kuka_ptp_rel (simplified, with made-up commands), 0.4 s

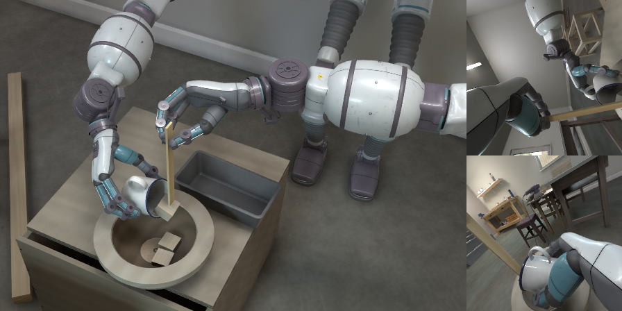R joints 40 47 -12 83 106 -40 1, 722 -386 503, 8 84 -53, 98 -15 -9, 74, tips 22 10 153, 30 106 155, 6 104 155. L joints 100 16 -92 102 -23 -31 18, 728 -312 711, 89 -33 -31, 27 94 -22, 0, tips 20 -47 153, 30 -66 154, 5 -69 155. Torso joints 242. Camera 1464 14 1483, -68 -18 -71, -31 95 5

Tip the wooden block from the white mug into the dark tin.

R: PTP_REL {A1 0.01, A2 -4.32, A3 3.93, A4 -4.57, A5 6.94, A6 -4.93, A7 -6.45}
R: GRIP(59.6)
L: PTP_REL {A1 5.45, A2 -2.88, A3 -4.01, A4 -0.16, A5 6.18, A6 -4.20, A7 -2.28}
L: SET_thumb({thumb_x 2.0, thumb_y 0.1, thumb_z -0.9})
L: SET_middle({middle_x -0.1, middle_y 0.0, middle_z 0.5})
SET_torso({t1 -0.8})
